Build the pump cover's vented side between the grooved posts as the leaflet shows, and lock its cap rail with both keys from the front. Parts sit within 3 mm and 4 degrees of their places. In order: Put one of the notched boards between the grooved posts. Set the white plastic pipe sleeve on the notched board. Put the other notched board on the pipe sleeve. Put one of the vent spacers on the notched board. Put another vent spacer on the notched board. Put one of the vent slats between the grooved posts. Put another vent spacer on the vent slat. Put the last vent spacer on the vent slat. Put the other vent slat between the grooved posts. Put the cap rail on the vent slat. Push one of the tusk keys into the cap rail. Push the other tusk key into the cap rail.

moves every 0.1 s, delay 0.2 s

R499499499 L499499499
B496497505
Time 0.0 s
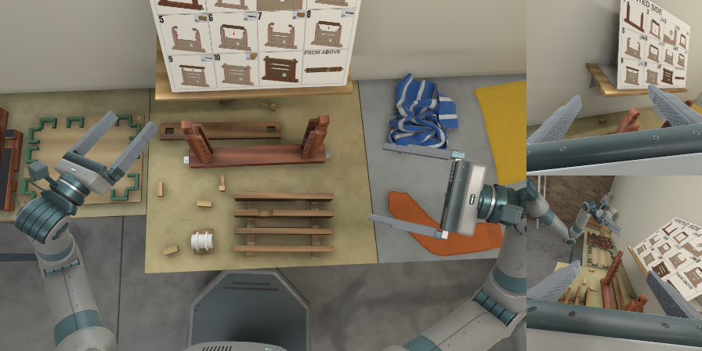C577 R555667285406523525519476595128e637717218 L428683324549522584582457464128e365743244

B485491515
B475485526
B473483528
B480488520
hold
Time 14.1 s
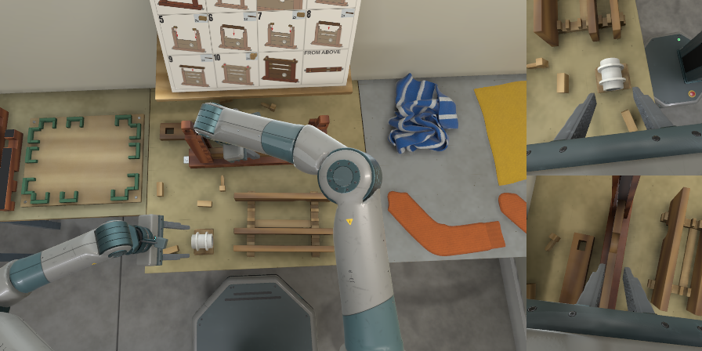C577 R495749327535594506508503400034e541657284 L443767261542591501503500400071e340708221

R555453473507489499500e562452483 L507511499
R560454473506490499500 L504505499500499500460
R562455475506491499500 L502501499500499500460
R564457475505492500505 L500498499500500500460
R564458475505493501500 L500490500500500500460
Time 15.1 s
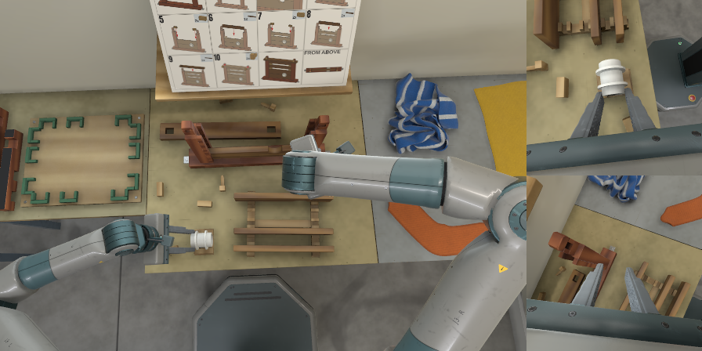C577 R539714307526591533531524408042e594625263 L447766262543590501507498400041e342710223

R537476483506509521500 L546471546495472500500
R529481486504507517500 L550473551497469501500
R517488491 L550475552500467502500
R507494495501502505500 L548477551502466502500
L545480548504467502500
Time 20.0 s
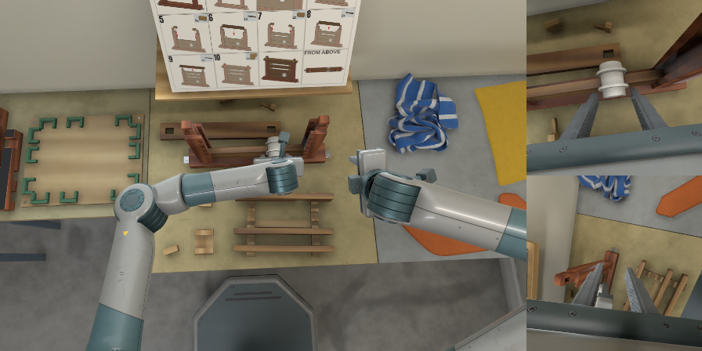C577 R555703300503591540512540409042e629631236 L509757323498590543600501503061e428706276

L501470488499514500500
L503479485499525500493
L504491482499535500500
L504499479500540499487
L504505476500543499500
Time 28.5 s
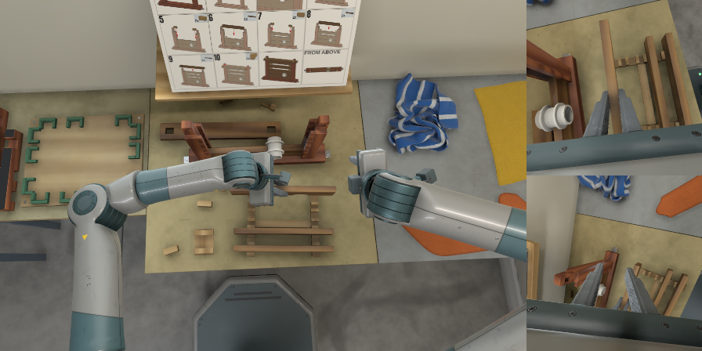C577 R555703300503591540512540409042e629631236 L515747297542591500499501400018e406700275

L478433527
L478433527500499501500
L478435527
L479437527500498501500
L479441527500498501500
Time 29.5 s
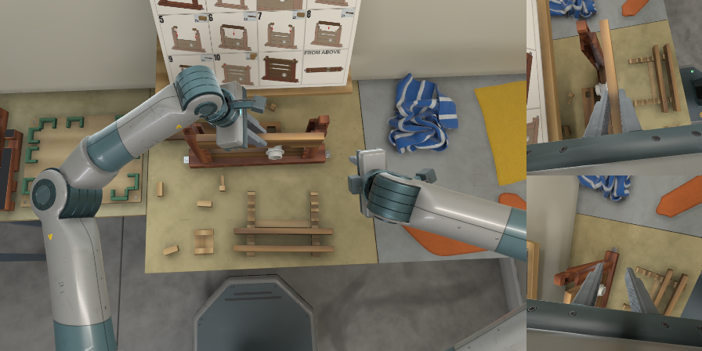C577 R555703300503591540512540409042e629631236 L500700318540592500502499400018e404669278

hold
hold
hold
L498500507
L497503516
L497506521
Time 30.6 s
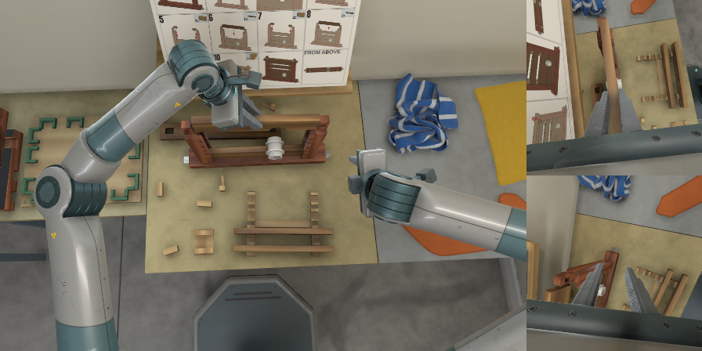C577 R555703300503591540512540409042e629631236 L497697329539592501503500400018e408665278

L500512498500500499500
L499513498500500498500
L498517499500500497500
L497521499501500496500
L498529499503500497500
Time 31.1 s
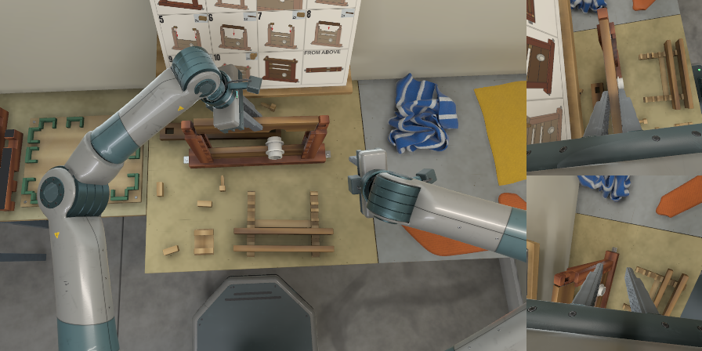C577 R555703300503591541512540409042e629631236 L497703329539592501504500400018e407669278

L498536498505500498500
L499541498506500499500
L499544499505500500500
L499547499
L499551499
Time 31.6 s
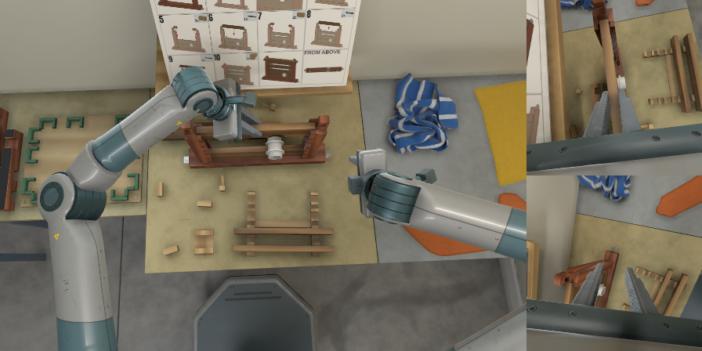C577 R555703300503591540512540409042e629631236 L497714329542591505504504400018e402678277

L499550499
L499549499501500501500
L499545499
L499538499
L499526499500500500500
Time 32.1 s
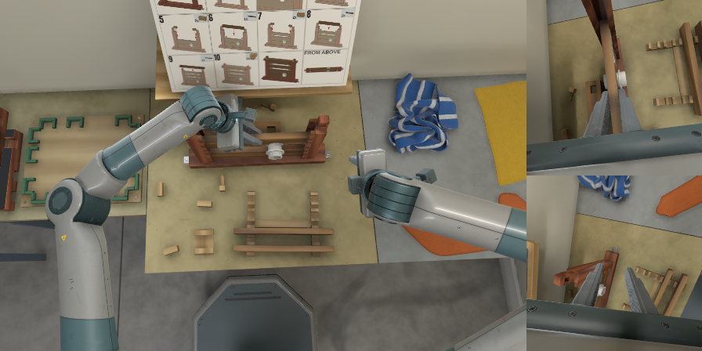C577 R555703300503591540512540409042e629631236 L497733329543590506504505400018e401689276

L499518499
hold
L499504499501500500516
hold
hold
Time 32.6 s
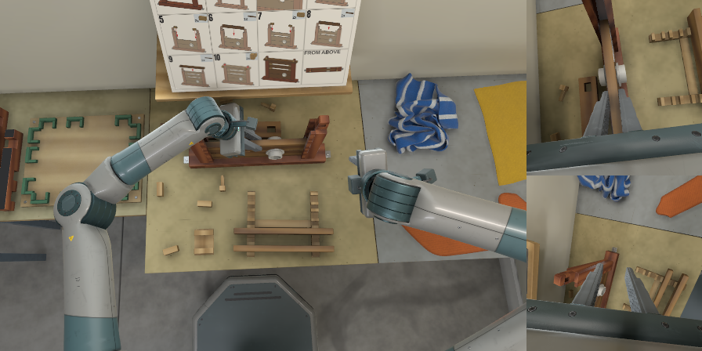C577 R555703300503591540512540409042e629631236 L497745329542591505504504400018e401695275

hold
L499499499
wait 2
L496491498501500500500
L492483497503500500500
L488475495504498500500
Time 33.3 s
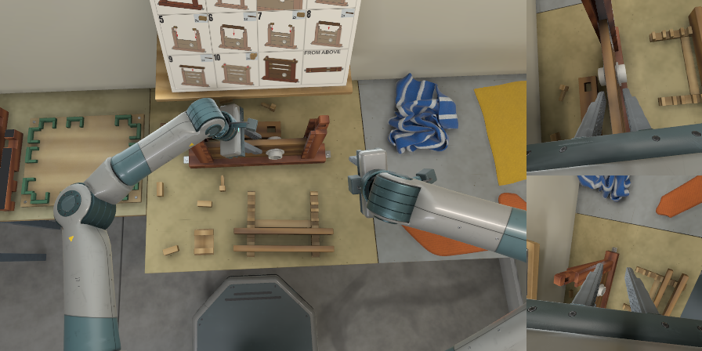C577 R555703300503591540512540409042e629631236 L497746329542590506504505400034e401695275

L485473490504494501500
L479477481503485502500
L474483471501477502503
L463494461500469502500
L454505455499465501505
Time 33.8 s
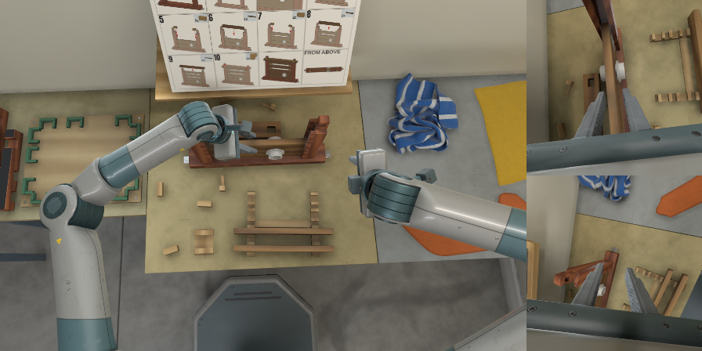C577 R555703300503591540512540409042e629631236 L492738327541591513510509401034e394691273

L445515455498463500500
L440522459498463498503
L436527465497463497500
L434530471497463496500
L432532476498463496500
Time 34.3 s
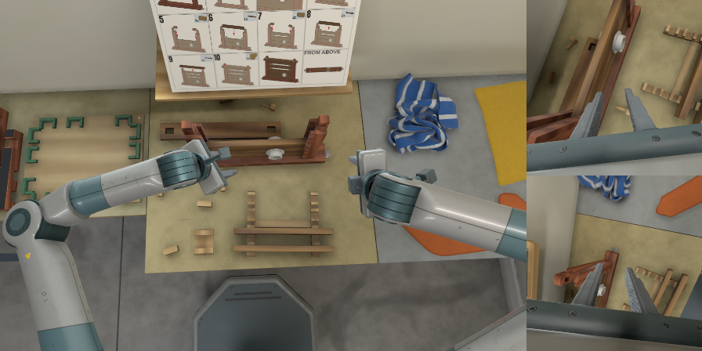C577 R555703300503591540512540409042e629631236 L477738313531591528549510413042e375693264

L432533480498463496500e458518457
L432533483498463496500e462516457
L434532485498464496503e466515458
L441529486499467497500e474513464
L449525487499471498500
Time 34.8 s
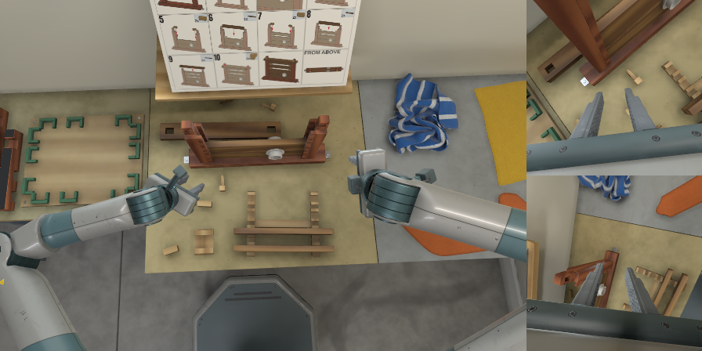C577 R555703300503591541512540409042e629631236 L447752302517591539589503454042e356701247

L456521489500475499500
L459520491500478500500
L464517493500482500500
L469514495500485501500
L480508497
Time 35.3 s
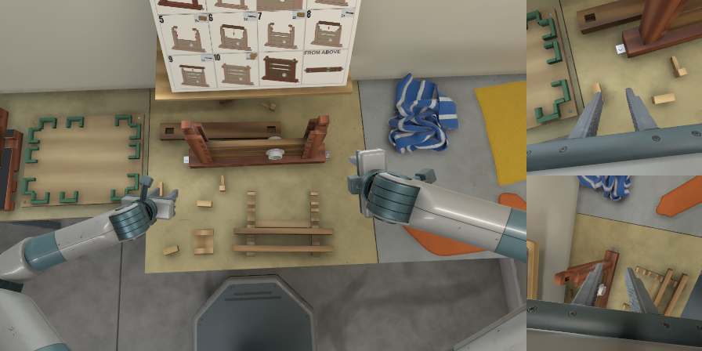C577 R555703300503591541512540409042e629631236 L428762298505591542600499490045e346705233

L490504498500495501500
hold
hold
hold
L500499499
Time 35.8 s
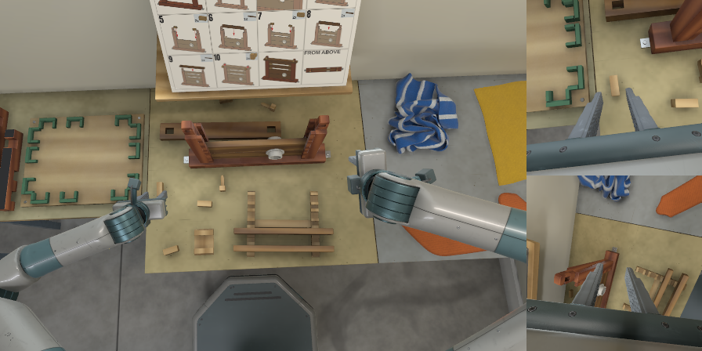C577 R555703300503591540512540409042e629631236 L418767296497591542600500507045e344707229

hold
L501499499
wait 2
L501505502
L501512505
L501518507
L500519508500501500500
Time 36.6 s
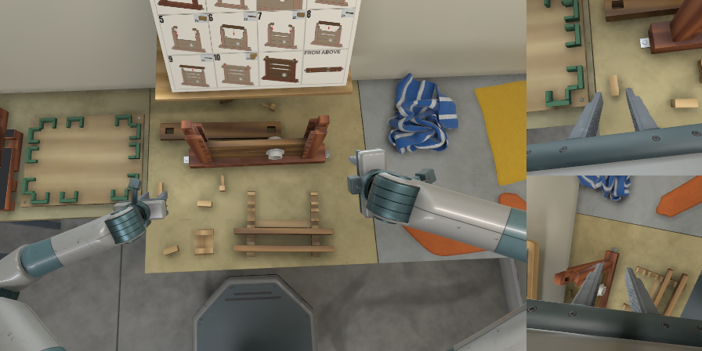C577 R555703300503591540512540409042e629631236 L418767296497591542600500507045e344707230

L500519508
L500516507
L500510505e503503503
L500505502500500500460e501500502
L500501500500500500460
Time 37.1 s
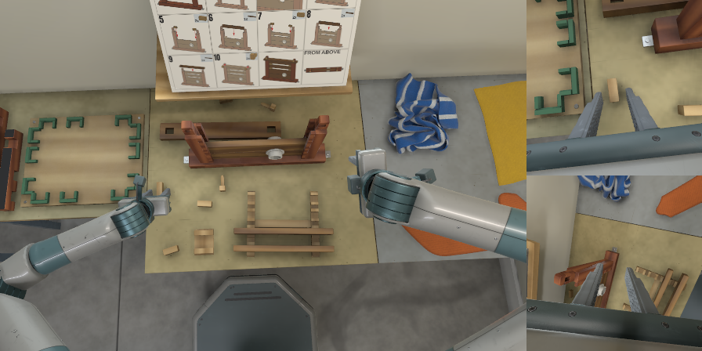C577 R555703300503591540512540409042e629631236 L418775300497591542600500506045e346711230

L500500499500500500473
L500499499
L500497499
L502488499500502500500
L506476501500505500500
L518465504500512500500
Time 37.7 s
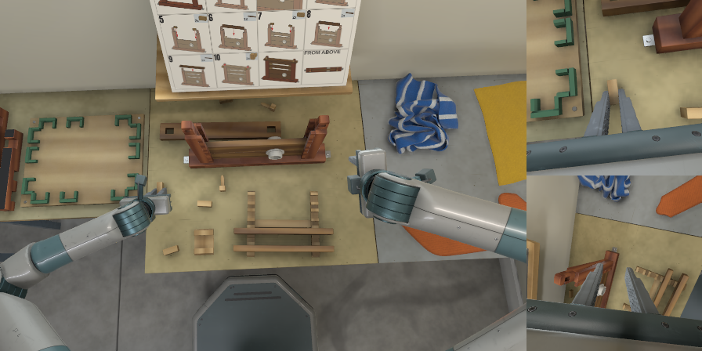C577 R555703300503591541512540409042e629631236 L418776301498591542600500506017e346710230

L532458508500518499500
L548455512500522499500e517482532
L559454515500524499500
L566454517500526500500
L569455518500527500500
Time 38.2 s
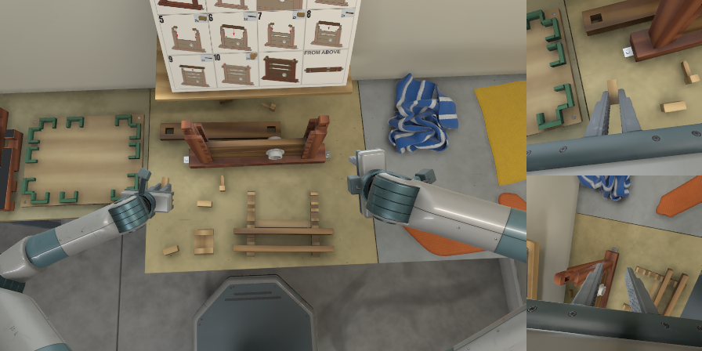C577 R555703300503591541512540409042e629631236 L425765302504591542600500492017e348705236

L570456518501527500500
L571458518501528500500e543479545
L571458518501529500500
L570459518501530500500
L565462517501528500500
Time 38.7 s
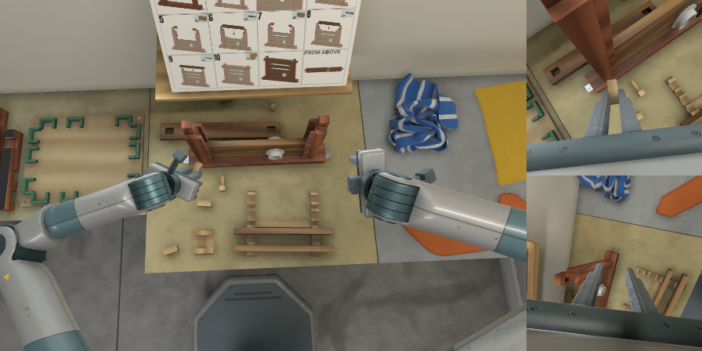C577 R555703300503591540512540409042e629631236 L454746310519591537589500454017e363698254

L559465515501527500500
L552468513501524500500
L549470513500523499500
L553468514500525499500
L559464516500528499500
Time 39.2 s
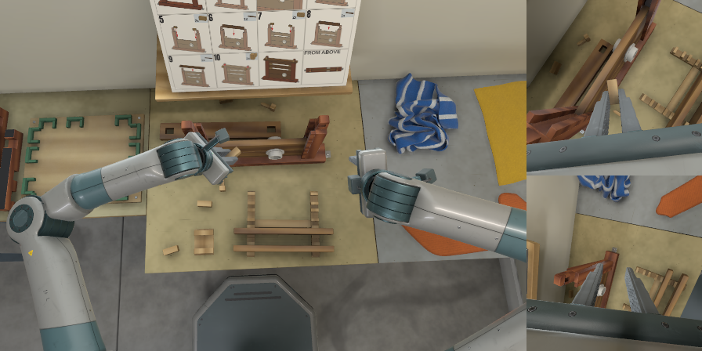C577 R555703300503591540512540409042e629631236 L480731317531591527564501423017e382689268

L565461518501529500500
L567460518501529500500
L565461517501527499500
L559463516500525499500
L548469513501519499500
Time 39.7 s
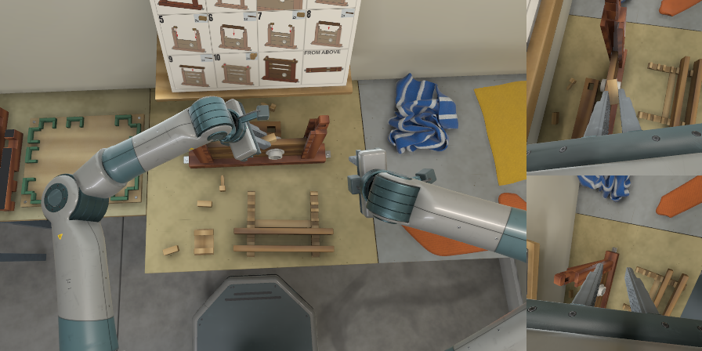C577 R555703300503591540512540409042e629631236 L502719323539591514535500406017e405680278

L535477509501514499500
L520486505501508499500
hold
hold
hold
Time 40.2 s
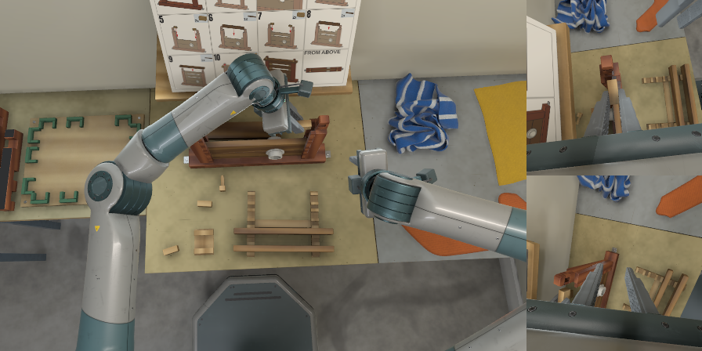C577 R555703300503591540512540409042e629631236 L524706329542591501504500400017e429671281

hold
hold
L502504500
L503509501
L503513501
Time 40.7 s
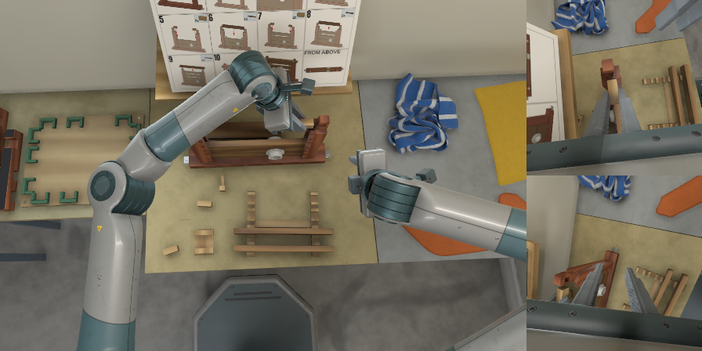C577 R555703300503591540512540409042e629631236 L524706330542591501503500400017e430670281

L502515500501500500500
L501516499502499500500
L500519499503499500500
L499526499505499500500
L498534499505499500500
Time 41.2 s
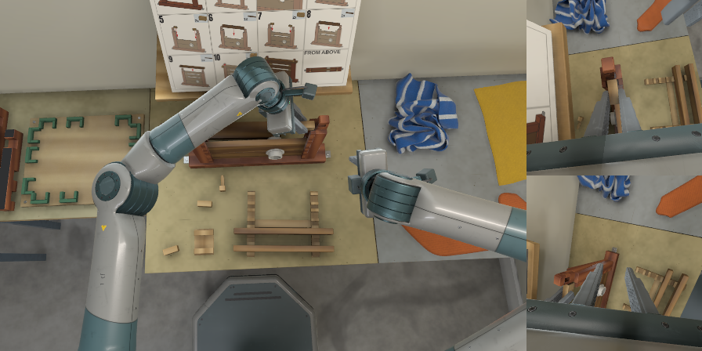C577 R555703300503591540512540409042e629631236 L526712330542591502504501400017e431673281

L499539498505499500500
L499541498
L499541498501500500500
L499540498499501501500
L499539498498501502500
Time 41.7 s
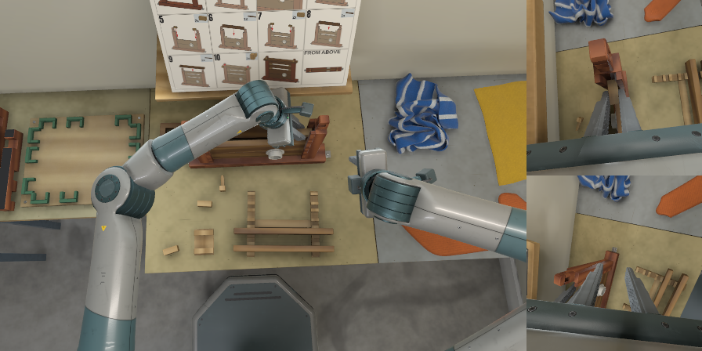C577 R555703300503591540512540409042e629631236 L526725330543590509505507400017e427681281

L500531498
L502521498
L504510498
L503504498
L501501498500500500517
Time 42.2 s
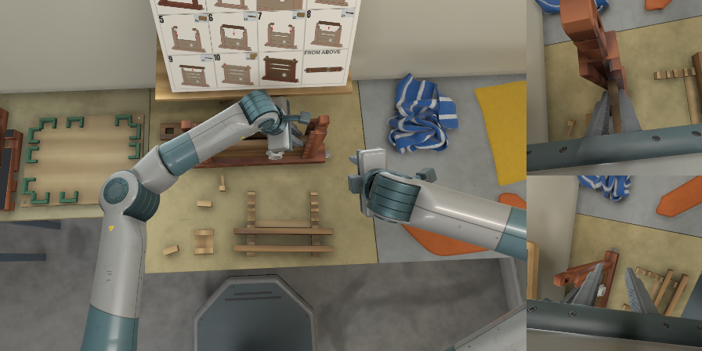C577 R555704300503591540512540409042e629631236 L526738330542591506504505400017e427689280

hold
hold
hold
hold
hold
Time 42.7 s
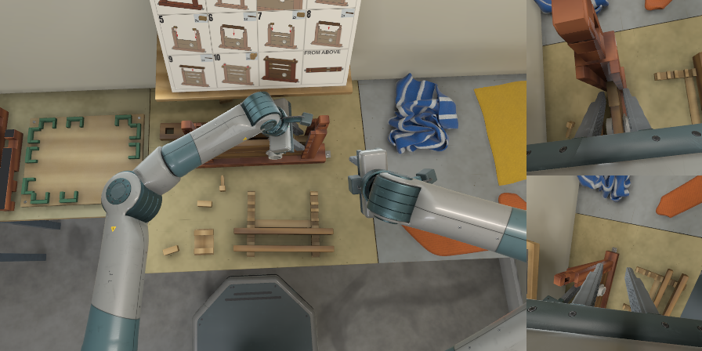C577 R555703300503591540512540409042e629631236 L527739330541591506504505400034e428690280

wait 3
L498498499
hold
hold
R497499499500491498500 L495490499502499499500
R495500499501481496500 L491482498504499499500
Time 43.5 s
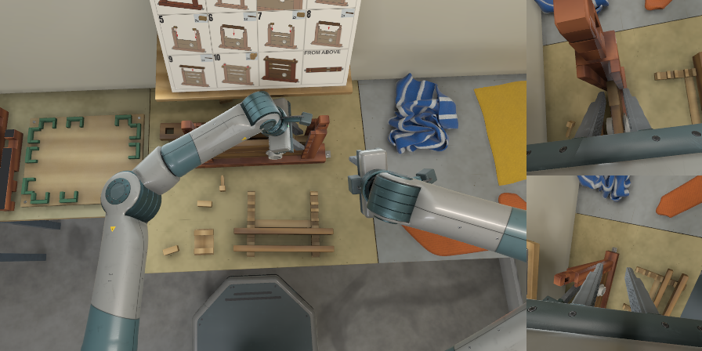C577 R555703300503591540512540409042e629631236 L527739330541591506504505400034e428690280

R491503498501470494500 L486476496506496499500
R486506497502463493500e507511498 L482477494507492500500
R479511497502459493500e504511502 L473484490507488499500
R474515497503458493500e500510506 L462492488508485499500
R467519497503458493500 L447500482508486498500
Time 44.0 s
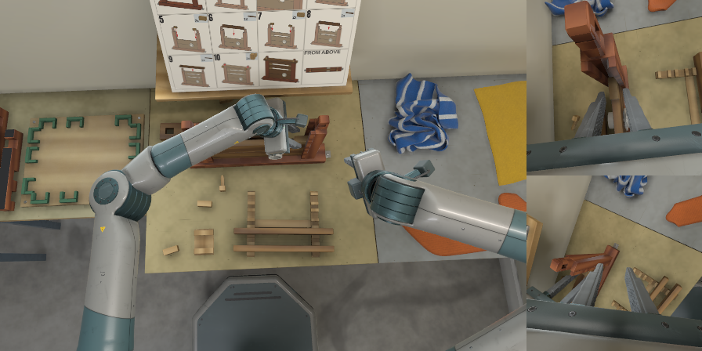C577 R553704300497591541538539416042e631634235 L523733330542590513508511401034e422687280

R461522496504457492500 L436505478507489497504
R456526495504457492500 L429508473506492497500
R451529494505457493500e480509529 L426510471505496497500
R447533494505458493500 L425511469505499497500
R444536493505458494500 L425513469504502497504
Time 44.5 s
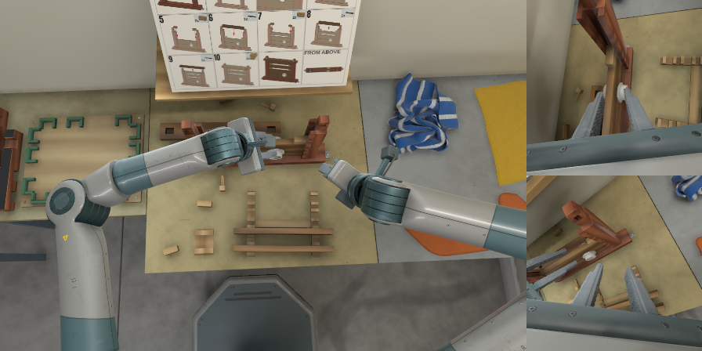C577 R540712299483591539582535455042e629638241 L503733323541586530526521406038e397690274

R440539493506458494500 L425514470504504497500
R437541492506458494500e455516545 L425516472503506498503
R434542491507457494500e451515545 L427518477503509497500
R433543491507457495500e446518544 L431519483502510497500
R433544491507458496500e443523542 L441519492501510497500
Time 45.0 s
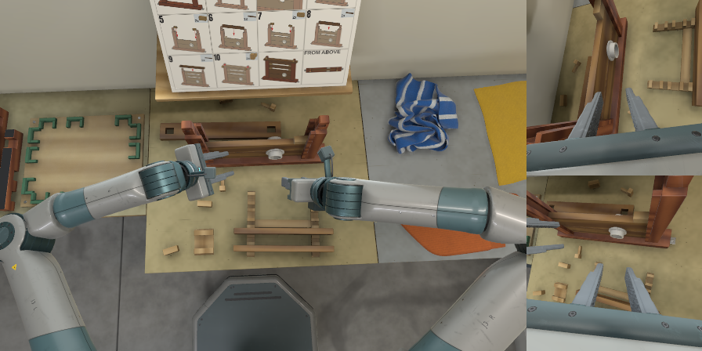C577 R517727297471591531596527512042e616642256 L473738312545582535526526407045e365696256

R434544490508458496500e441524539 L452518501501509497504
R436544490508458496500e441523535 L461520514500508497500
R438543490509458497500e439524531 L466523526500507497500
R440541491509458497500 L471527543
R443539491509459498500 L477529557499502497500
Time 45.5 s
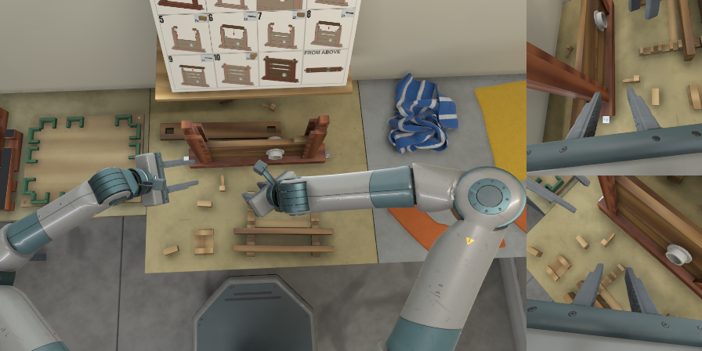C577 R490746294463591519573516566042e593650273 L449746310553579531514527405049e346697237

R449535491508461499500 L487529567499499497500
R456530493507465499500 L497528573499496497500
R464524494507470500500e462517509 L508524575499494498500
R472518495506476500500 L518520576499491498500
R482511496504484501500 L527516575499489499500
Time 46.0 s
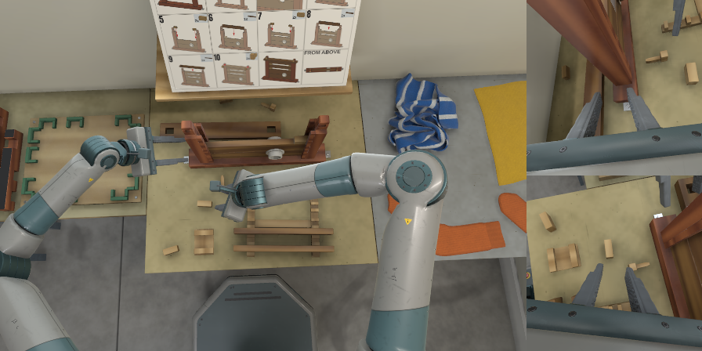C577 R467762291459591507526505596042e570659282 L440758332557577527513525404049e354703243

L534513573499488499500
L540510567499487499500
L542507560499487499500
L538503547500489499500
L530501534500491500500
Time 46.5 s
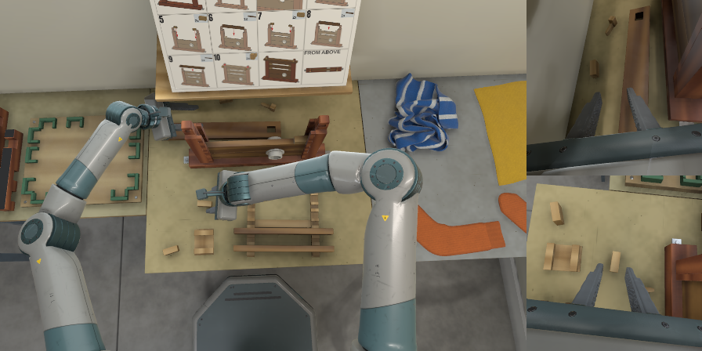C577 R460767290458591502504500600042e562663284 L450765362556576532526521406049e379708262

L519499519
hold
hold
hold
hold
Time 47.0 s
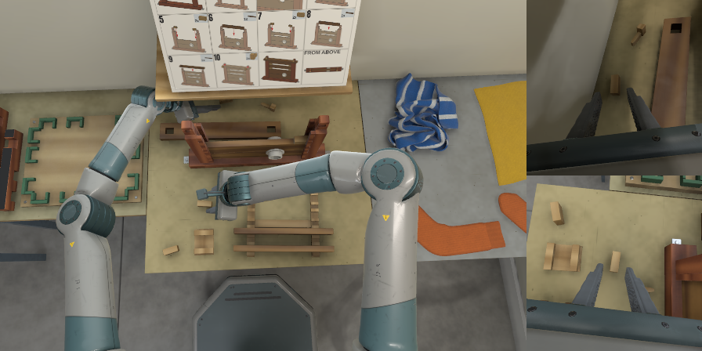C577 R460767290457590502504500600042e562663284 L461767376553576537536520409049e396706270

hold
hold
R502500499 L503499499
hold
hold
hold
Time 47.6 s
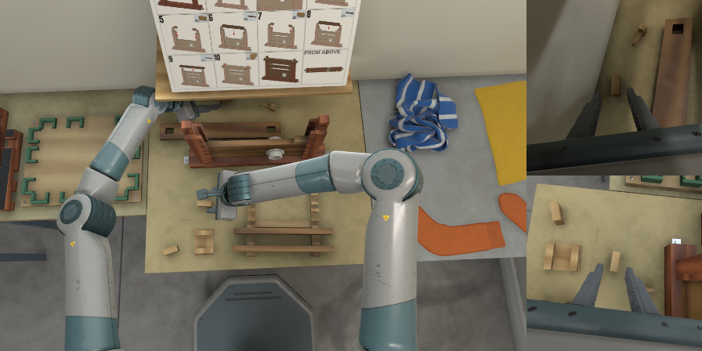C577 R460767290457590502504500600042e562663284 L462767376553576538536520409049e397706271

R501499498 L501498498
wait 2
R497505499500501500500
R494511500500502499500
R491517500
R491519500
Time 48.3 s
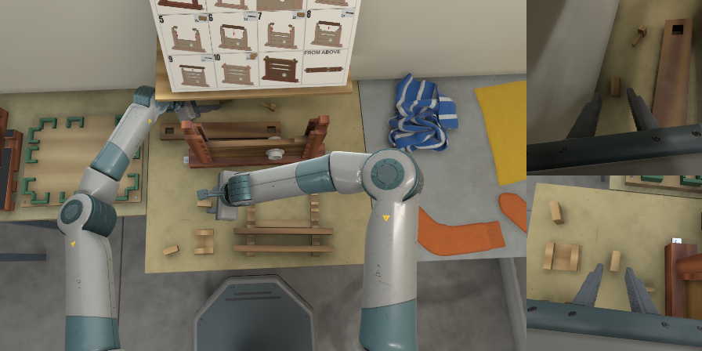C577 R460768290457590502504500600042e562663284 L462766376553576538536520409049e397706271

R492519500
R493516499
R495511499
hold
hold
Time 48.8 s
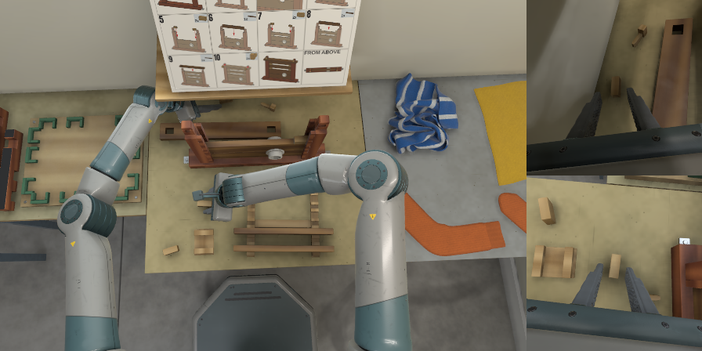C577 R456774290458591502505500600042e557669285 L462766376553576538536520409049e397706271

hold
hold
R500499499500500501460
R500499499500500500460
R501499499500500500463
hold
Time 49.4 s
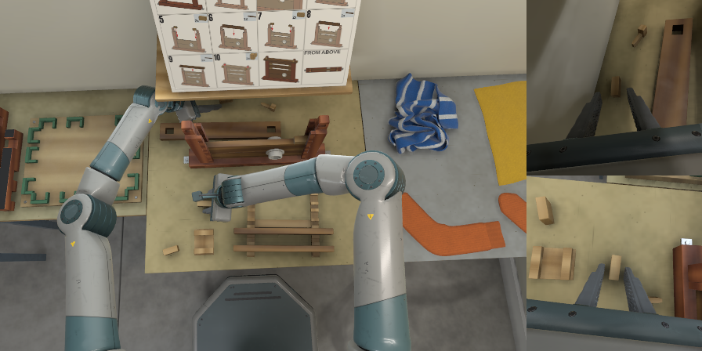C577 R456776290458591502506500600021e556670285 L462766376553576538536520409049e397706271

R501497499
R501489499e500492500
R501478500501500501500e503484499
R502466501
R505459503501499501500
R509448507501499501500
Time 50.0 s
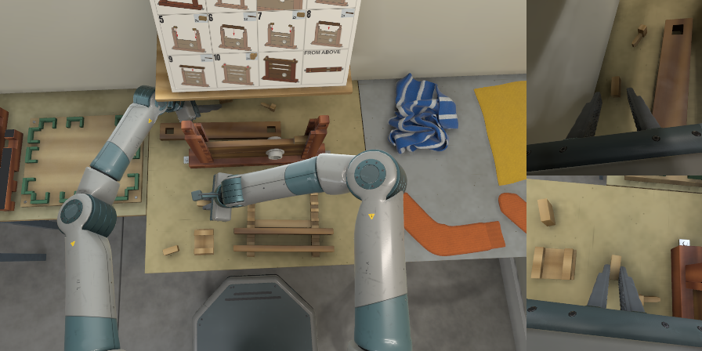C577 R456773291458591502506500600017e557668285 L462766376553576538536520409049e397706271

R513439511501498500500
R516433514501498500500e526465491
R518430516e528465489
R519430518500498500500e528469488
R519430519
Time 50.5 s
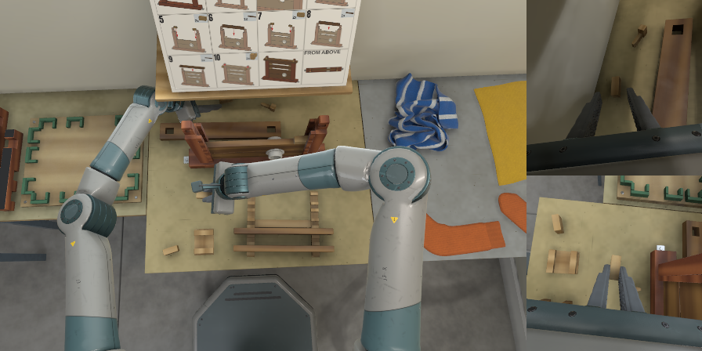C577 R459756294457590504505498600017e564655283 L462766376553576538536520409049e397706271

R518434521499498499500
R517438522499498499500
R514447522499497499500
R511455524
R507462527499498500500
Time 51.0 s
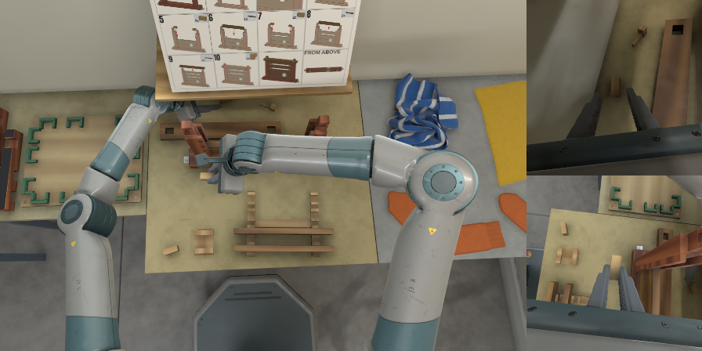C577 R467726303458591502502498600017e574643278 L462766376553576538536520409049e397706271

R505466533499498500500
R500471540
R497477545500498500500e474505508
R494484541500498500500
R494490533
